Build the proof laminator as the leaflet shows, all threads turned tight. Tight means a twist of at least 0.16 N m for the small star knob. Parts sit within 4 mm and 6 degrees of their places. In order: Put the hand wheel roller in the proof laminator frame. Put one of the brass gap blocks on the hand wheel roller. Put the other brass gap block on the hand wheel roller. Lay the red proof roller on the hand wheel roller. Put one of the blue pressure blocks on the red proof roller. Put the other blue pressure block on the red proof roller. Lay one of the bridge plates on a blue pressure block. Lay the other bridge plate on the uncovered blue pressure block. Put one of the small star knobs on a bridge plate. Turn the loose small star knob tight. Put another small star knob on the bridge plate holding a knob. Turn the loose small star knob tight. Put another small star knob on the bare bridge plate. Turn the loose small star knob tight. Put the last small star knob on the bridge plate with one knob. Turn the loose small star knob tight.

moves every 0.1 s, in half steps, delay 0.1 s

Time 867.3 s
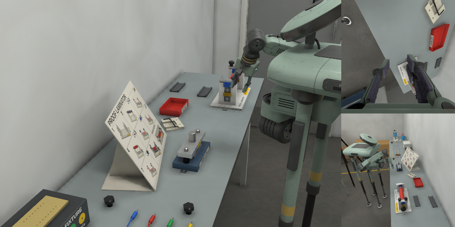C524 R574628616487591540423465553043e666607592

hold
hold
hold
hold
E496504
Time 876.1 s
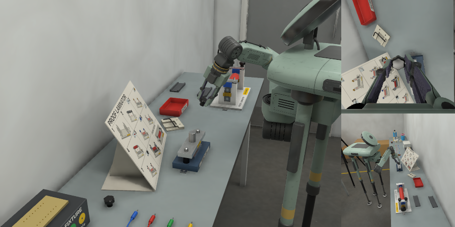C524 R535630592466591525577542452032e621610625

R549488614526464475500e585488458
R553488616522464473500e573494462
R553490614520464472500e559492462
R555490615517464472500e545502474
R554490611511466473500e533498477
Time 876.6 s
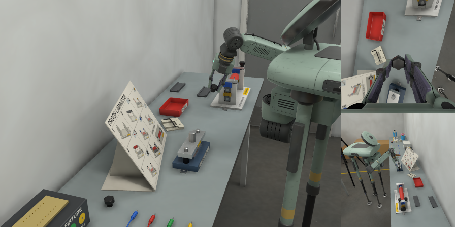C524 R550627626479591535597524495032e644609614

R556492614505466472500e525494480
R557492616502466472500e512500492
R556494614497468475500e496508508
R556498614490470478500e489494505
R555498613484472480500e478476503
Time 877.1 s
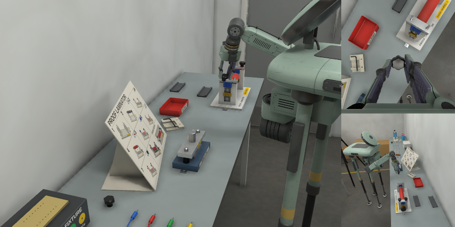C524 R566625656491596528597502525032e647609612

R556498610478474481500e459484518
R555504608473476485500e440494533
R550514601470480489500e429500539
R535524568478486493500e447508532
R519530538487492495500e471512518
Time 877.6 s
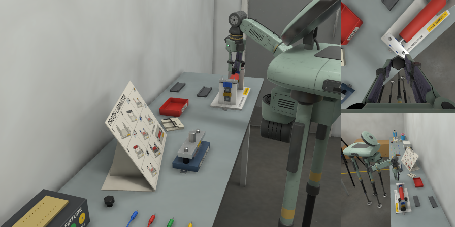C524 R580627682499600502589500545032e633607619

R506522515
R499510506497500499500
hold
R499500498500500500500
R499500498
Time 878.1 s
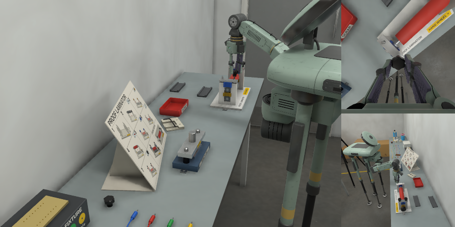C524 R581630684500600500589500546032e631608621

hold
hold
R499506503
R499510503
R500512500
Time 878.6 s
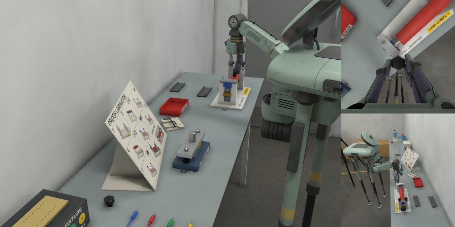C524 R581631684500600500589500546032e631609621

R500512500
R500512500
R500514500500508500500
R500508500500548500500
R499504503501594502500e504492495
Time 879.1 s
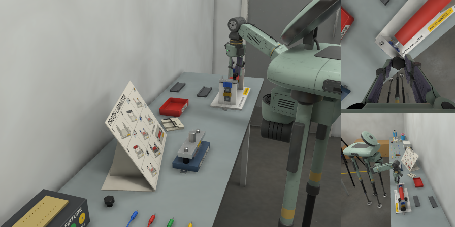C524 R581634684500600500595500531032e632611621

R499504503498614501500
R499504503500616500500e503488493
R499504503501620502500
R501504502501620502500e506486491
R501504502500620500500
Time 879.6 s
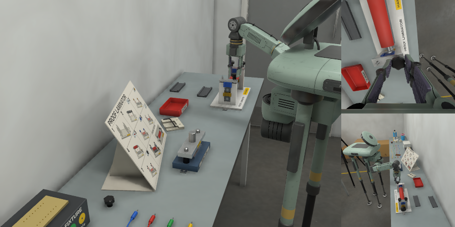C524 R580634684500600500572500430032e633607619

R501504502500618500500e503484491
R500504500500620500500
R500504500500620500500
R500504500500618500500
R500504500500620500500
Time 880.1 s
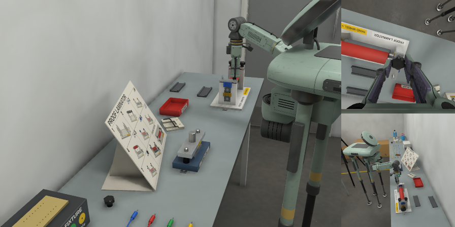C524 R581634685500600500469500405032e633604618

R500504500500618500500
R500504500500618500500
R500504500500618500500e503506501
R499504498500618500500
R499504498498618501500
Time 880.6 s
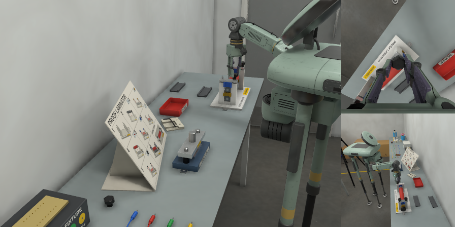C524 R581634685500600500401500485032e633604618

R499504498498620501500e501502502
R499504498500620500500
R497504499498618501500
R497504499498618501500e499506503
R497504499500618500500
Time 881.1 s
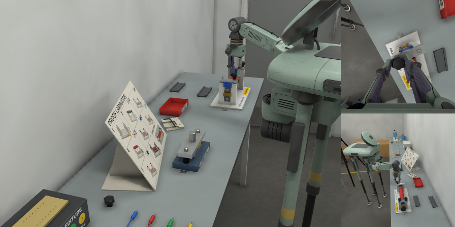C524 R581634685500600500443500582032e633603617

R497504499498620501500
R498504501498618501500e501504502
R498504501500620500500
R498504501500608500500e499504503
R498504501500570500500
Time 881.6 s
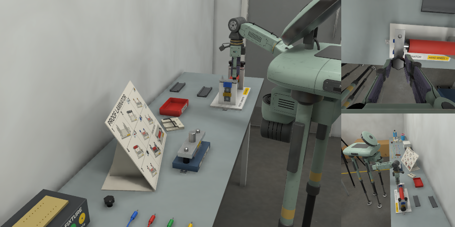C524 R581634684500600500547500588032e633604617

R498504501500524500500
hold
hold
R500500500500500500500
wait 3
R498502501500450500510
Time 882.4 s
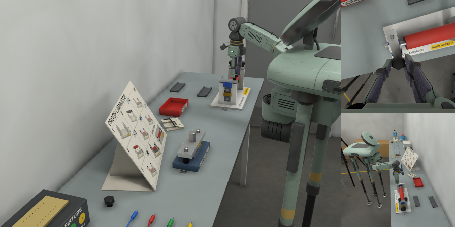C524 R581634684500600500556500583032e633604617

R499504503500400500509e498516508
R499504503500382500500
R498502501500380500500e498516508
R500500500500380500500
R500500500500380500500e498514508
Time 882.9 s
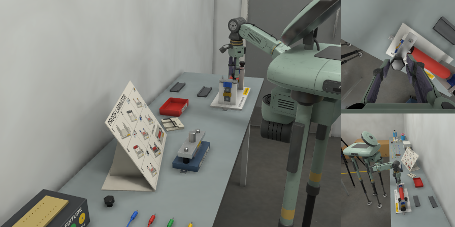C524 R581634685500600500458500591041e633608620

R500500500500380500500
R499500498500380500500e500498500
R500502500500380500500e501488494
R500498500500380500500
R500500500500382500500e498508504
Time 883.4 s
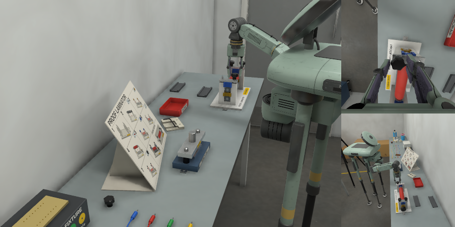C524 R581634685500600500400500501041e633609620

R500502500502382499500e502494496
R502500499502380499500e502492496
R500498500500382500500e500500500
R498500501500380500500
R498500501500380500500e498502501
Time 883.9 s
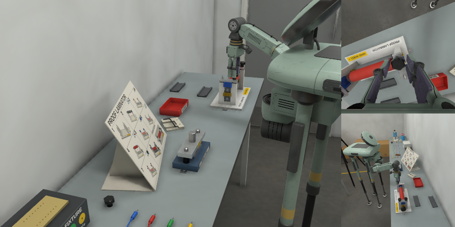C524 R581634685500600500456500410041e633610620

R500502500500382500500e501490494
R502500499500380500500
R500500500500382500500e499508503
R498500501500382500500e500502500
R500500500500380500500e501490494
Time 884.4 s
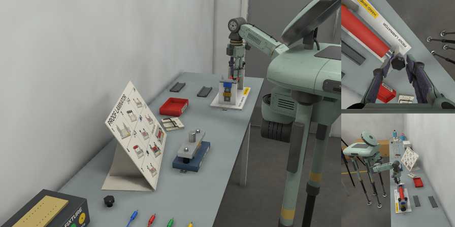C524 R580634685500600500562500421041e633609620

R502500499500382500500
R501500502501382502500e503506501
R498500501501382502500
R502500499502380499500e499510506
R500500500500396500483
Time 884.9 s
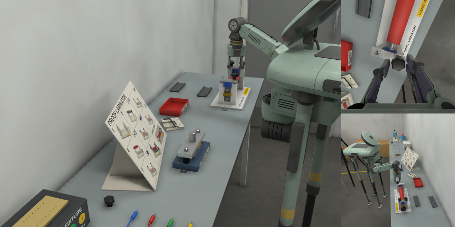C524 R581634685500600500598500521041e633611621

R500500500500482500500
R500502500500570500500e502492496
R500500500500612500500
R500500500500620500500e501484494
R500500500500620500500
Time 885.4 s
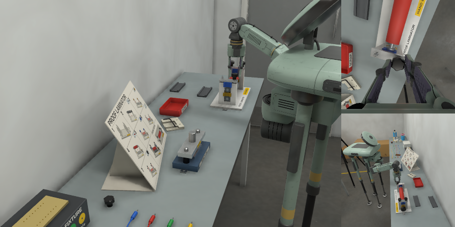C524 R581634685500600500596500471033e633610620

R500500500500618500500e502482492
R498500501498618501500
R498500501498622501500e498484494
R498500501500620500500
R498500501500618500500e497482492
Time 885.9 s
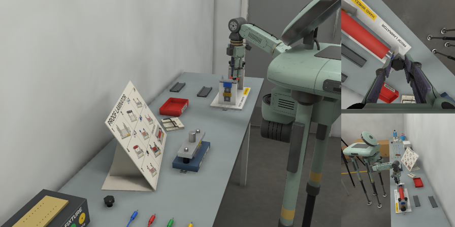C524 R581634685500600500516500401032e633606618

R498500501498620501500
R498500501498620501500
R498500501498620501500e499504503
R498500501498618501500
R498500501498620501500
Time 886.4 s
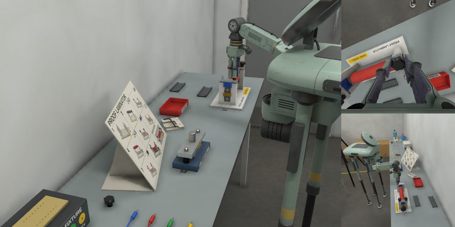C524 R581634684500600500418500442032e633604618

R499500503500622500500e498502501
R499500503500618500500
R499500503501620502500
R499500503501620502500e501502502
R499500503500620500500
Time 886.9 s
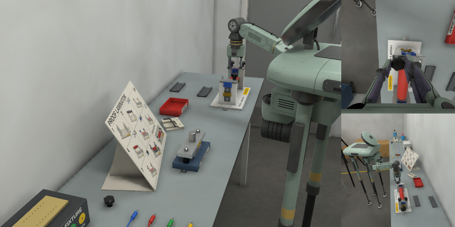C524 R581635684500600500412500548032e633604618

R499500503500622500500
R501500502500620500500e501504502
R501500502500620500500
R501500502500620500500
R501500502500618500500e500502500
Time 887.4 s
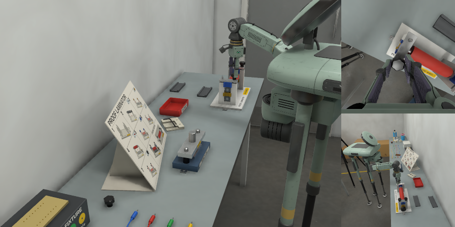C524 R581635685500600500506500600032e633604617

R501500502500612500500
R500500500500570500500
hold
R500500500500504500500
hold
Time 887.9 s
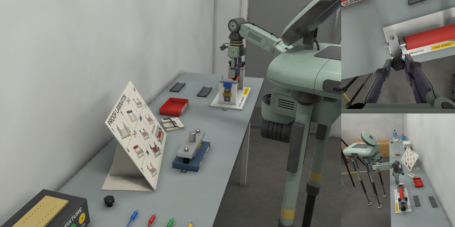C524 R581635685500600500556500583032e633604617

R500500500500492500510
R500500500500450500509
R500500500500406500500e500512507
R500500500500386500500
R500500500500380500500e498516508
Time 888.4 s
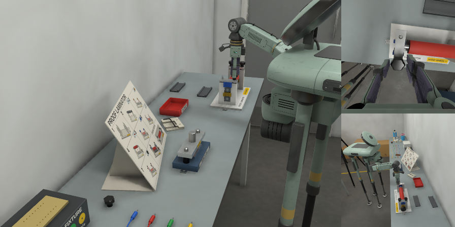C524 R581634685500600500501500600042e633606619

R500500500500382500500
R500500500500382500500e499512506
R500500500500380500500
R500500500500380500500e499510503
R500502500502384499500e502492496
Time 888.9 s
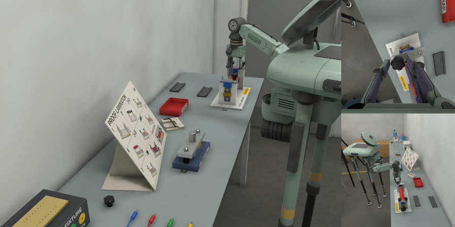C524 R581635685500600500411500545042e633610621

R500500500502380499500e501490494
R500498500500380500500
R498500501498380501500e498510504
R500502500500380500500e502492496
R502500499502380499500e504490495
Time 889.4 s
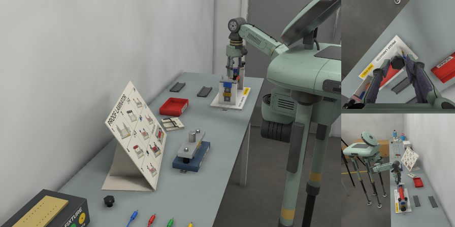C524 R581635685500600500421500438042e633609620

R500498500500382500500
R498500501500380500500e498508504
R500502500500384500500e501492494
R502500499500380500500e502492496
R501500502500380500500
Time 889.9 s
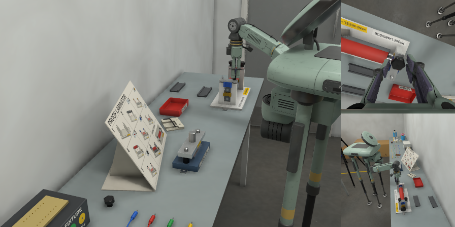C524 R581634685500600500522500402042e633609620

R498500501500382500500e499510503
R500500500500380500500e501492494
R502498499500380500500e503490493
R500500500501382502500
R498502501501382502500e501512504
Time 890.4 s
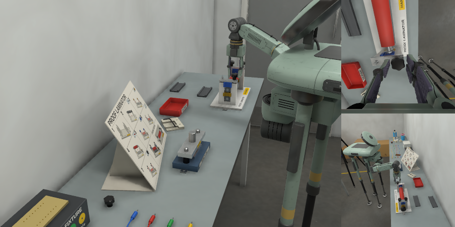C524 R581634685500600500597500476042e633610620

R500502500500380500500
R502498499500396500483e498506504
R500500500500482500500
R500500500500570500500
R500500500500612500500e501488497
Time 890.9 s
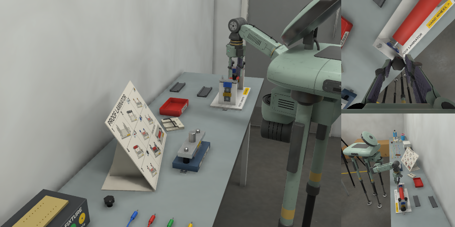C524 R581635685500600500599500516033e633611621

R500500500500620500500
R500500500500618500500e502482492
R500500500499618498500
R500500500500618500500e500484493
R500500500500618500500
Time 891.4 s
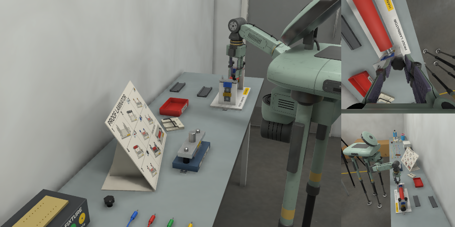C524 R581635685500600500557501418032e633607619

R500500500498620501500e498482494
R500500500498620501500
R500500500498620501500
R498500501498622501500
R498500501498620501500
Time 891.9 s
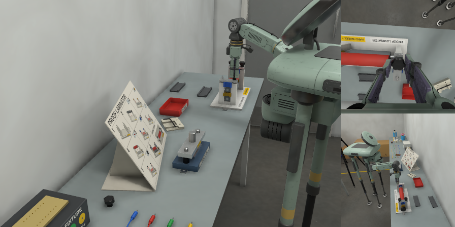C524 R581635685500600501450500413032e633604617

R498500501498618501500e497502502
R498500501498618501500
R498500501498620501500
R498500501499620503500e503502501
R498500501501620502500e502508503
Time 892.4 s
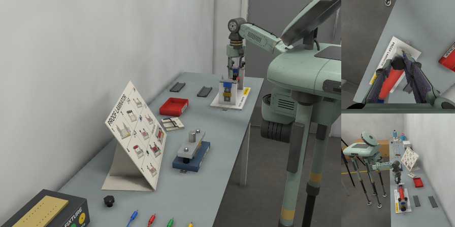C524 R581635684500600500400500506032e633603617

R498500501500622500500
R498500501501620502500
R498500501501620502500e503502501
R499500503500620500500
R499500503500618500500e501502502
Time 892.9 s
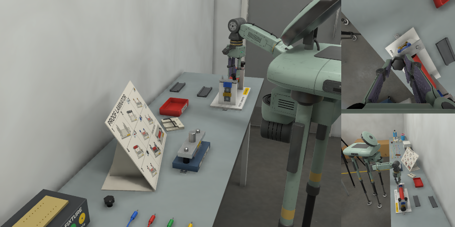C524 R581635684500600500463500593032e633604618

R499500503500618500500
R499500503500620500500
R499500503500612500500e502506499
R501500502500570500500
hold
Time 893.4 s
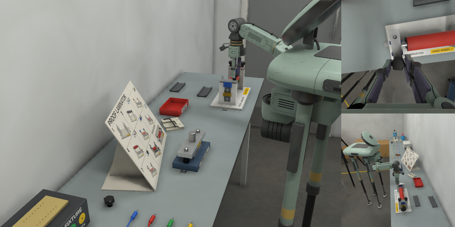C524 R581635684500600500555500584032e633604618

R501500502500504500500
hold
hold
R501500502500450500510
R501500502500400500509
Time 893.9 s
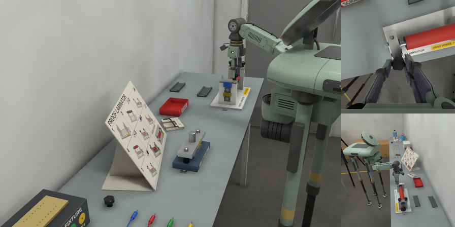C524 R581635684500600500544500590032e633605618

R501500502500382500500e500516507
R500500500501378502500
R497500499500382500500e499514506
R500500500502380499500
R500500500500382500500e499510503
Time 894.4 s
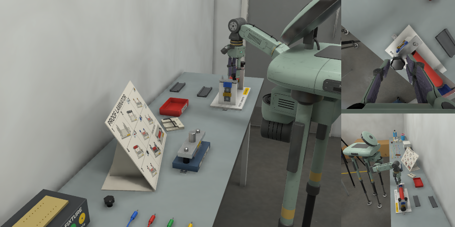C524 R581635685500600500448500585041e633609620

R500500500500382500500e499492496
R500500500500380500500e499490496
R500500500500382500500
R500500500500382500500e499510506
R500500500500380500500e501494497
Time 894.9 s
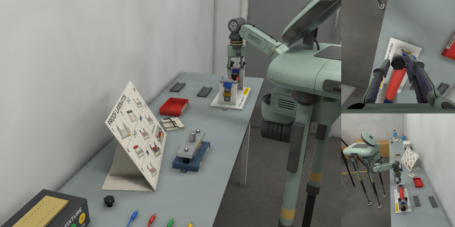C524 R581635685500600500402500479041e633610621

R500500500500380500500e501490494
R500500500500380500500
R500500500501380502500e501510504
R500500500501380502500e502492496
R500500500502382499500e501488494
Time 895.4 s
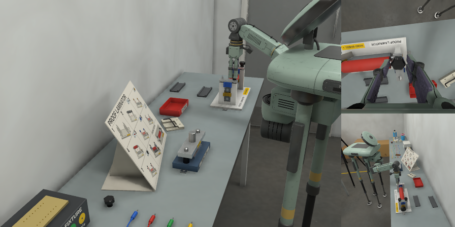C524 R581635685499600500477499403041e633609620

R500500500502382499500
R500500500500382500500e499512506
R500500500500382500500e501492497
R500500500500380500500e501488494
R500500500500384500500
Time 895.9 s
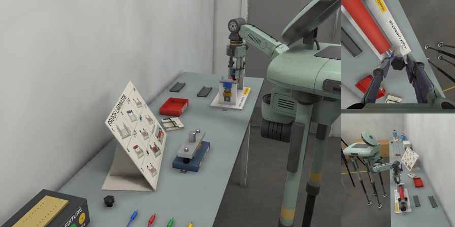C524 R581635685500600500578500437041e633608620

R500500500500384500500e499512506
R500500500501378502500
R500500500500378500500e499510503
R500500500500396500483e498502501
R500500500500480500500e502478489
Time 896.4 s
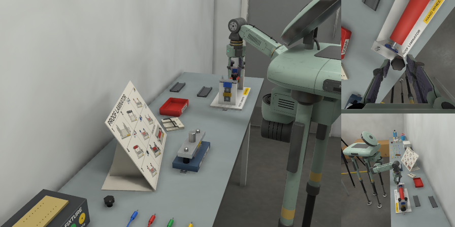C524 R581635685500600500593500537041e633611621

R500500500500568500500
R500498500500610500500e502478489
R500500500500618500500
R500500500500618500500e502482492
R500500500500618500500
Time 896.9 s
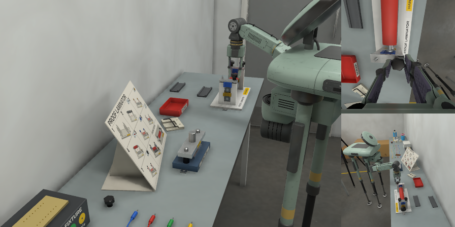C524 R581635685500600500592500461033e633607619

R498500501500620500500
R498500501500620500500
R498500501500618500500
R498500501500620500500
R498500501500618500500
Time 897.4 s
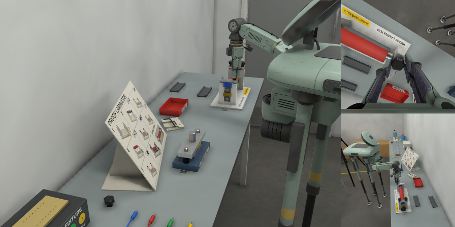C524 R581635685500600500493500400032e633604617

R498500501500618500500e498502501
R498500501500618500500
R498500501500620500500
R498500501500620500500e499504503
R498500501500620500500
